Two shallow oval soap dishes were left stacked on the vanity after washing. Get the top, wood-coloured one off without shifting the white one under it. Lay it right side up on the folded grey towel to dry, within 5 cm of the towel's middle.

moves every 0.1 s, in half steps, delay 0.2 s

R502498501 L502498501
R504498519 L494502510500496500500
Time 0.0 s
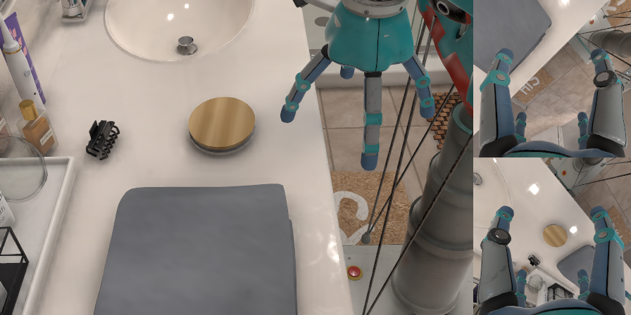C545 R509580440501600500500500400126t500427623i572500623m500572623r428500623e552517497 L530593361500600499500501600126t500573623i573500623m500427623r427500623e576552307

R506498551 L482508529500492500500
R509496581 L467516550500486500500
R511496599 L453522567500482500500
R513498605 L449528574500478500500
R513498605 L449532574500478500500
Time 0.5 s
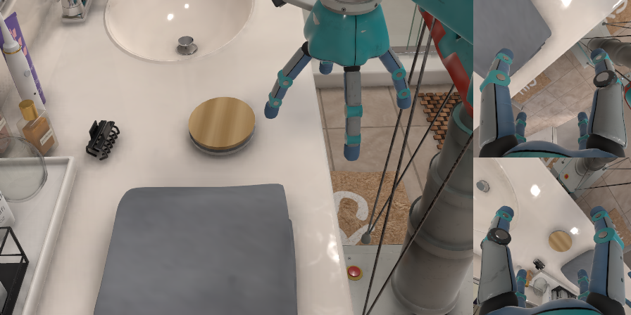C545 R510580453501600500500500400126t500427623i572500623m500572623r428500623e553514506 L524597369500600499492501600126t500573623i573500623m500427623r427500623e568553310

R513498593 L449534574502478501500
R510496570 L449536574501478503500
R507496542 L450538573499478502500e438512562
L452540569500478500500
L453546567502478501500
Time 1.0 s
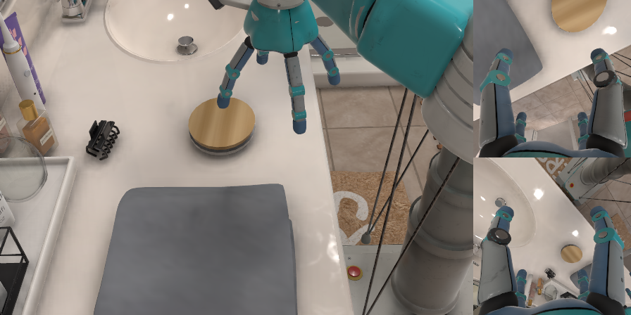C545 R513580476500600499500499400126t500427623i572500623m500572623r428500623e559511528 L510606389500600499471501596126t500573623i573500623m500427623r427500623e546558325

L454550566502478501500
R502498501 L455554564501478503500
R502498501 L459558562501480503500
L463558555500480500500
L470554545500482500500
